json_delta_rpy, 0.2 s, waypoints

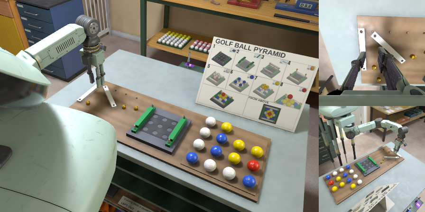R 779 149 83, -1 -1 -100, -23 -97 1, 33. Base. Camera -51 -296 703, 75 14 -64, 22 -98 4

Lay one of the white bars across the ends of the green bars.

{"arm": {"position": {"x": 10.9, "y": 25.8, "z": -10.0}, "rotation": {"roll": 0.4, "pitch": -0.3, "yaw": 0.1}}}
